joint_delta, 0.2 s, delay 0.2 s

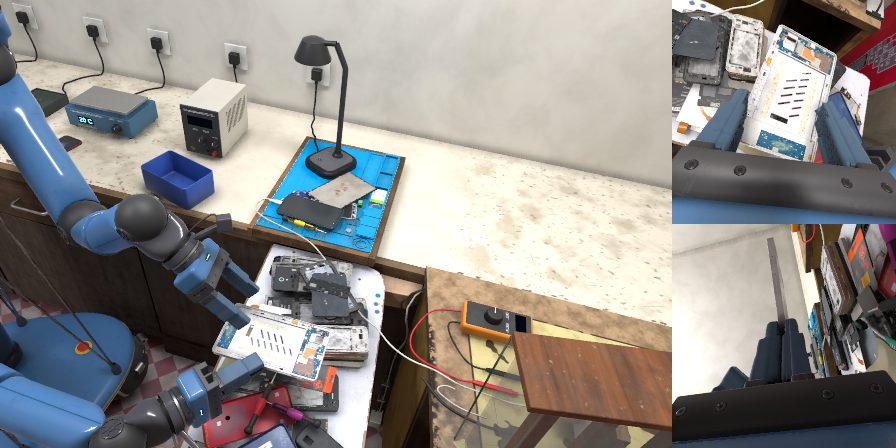R joints 3 34 63 84 -57 -170, 763 -69 134, 59 80 -2, -4 0 -100, 6. L joints -25 40 91 -20 -88 -146, 719 1 195, 72 3 -69, 21 -96 17, 70. Torso joints 477. Camera 960 -459 838, -15 74 -66, 96 27 8

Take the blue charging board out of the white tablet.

R500500500502500499494 L473466521483520378500
